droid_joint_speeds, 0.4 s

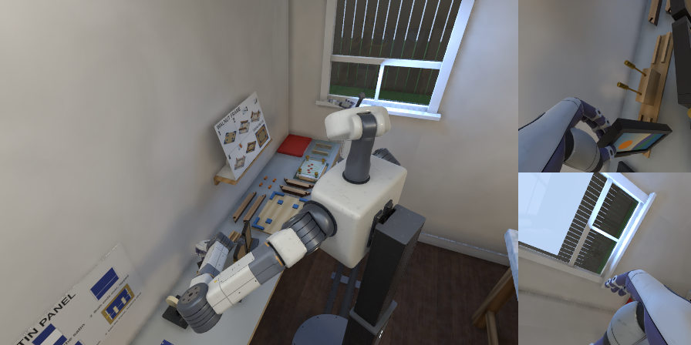R joints 33 15 29 143 -16 -96 102, 444 -498 637, 98 -20 5, -18 -94 -31, 96, tips 15 -12 123, 21 106 124, 4 106 125, -13 107 122, -28 104 102. L joints 38 70 -71 117 17 -56 47, 482 350 191, 9 34 -93, -96 26 0, 12, tips 15 -34 124, 24 -61 125, 6 -61 125, -10 -42 56, -22 -42 51. Torso joints 891. Base. Camera -277 668 1245, 60 -52 -61, -69 -72 -6

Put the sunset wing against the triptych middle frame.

[0.00, 0.00, 0.00, 0.00, 0.00, 0.00, 0.00, 0.00, 0.000, 0.000, 0.000, 0.000, 0.000, 0.000, 0.000, 0.000, 0.000, 0.000, 0.000, 0.000, 0.000, 0.000, 0.000, 0.14, 0.30, -0.23, -0.06, 0.63, 1.01, -1.26, 0.99, 0.000, 0.000, 0.000, 0.000, 0.000, 0.000, 0.000, 0.000, 0.000, 0.000, 0.000, 0.000, 0.000, 0.000, 0.000, 0.000, 0.000, 0.000, 0.000]
